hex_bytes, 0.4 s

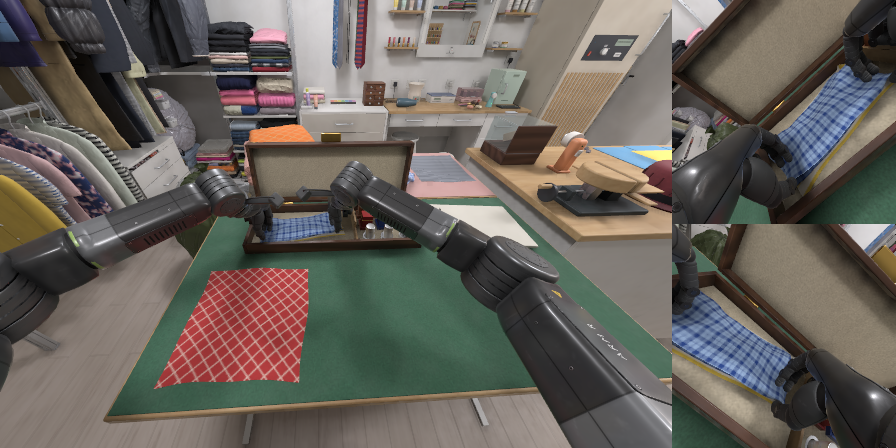R 5 427 506, 0 100 0, -16 0 99, 19, tips 15 30 125, 24 64 126, 6 64 125, -10 40 66, -22 39 60. L -200 428 476, 0 100 1, -6 1 -100, 21, tips 15 -29 124, 24 -64 125, 7 -65 125, -10 -40 66, -21 -40 59. Base. Head -3 30. Camera 1269, 1 64 77, 100 -1 0

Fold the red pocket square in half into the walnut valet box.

7F17B0695800800800BA88007EF80080281180080080D8008008008008008008007E3830697800800800B5A7FD8237FF8007DA8008007D88008008008007FD80D80E800800800800800
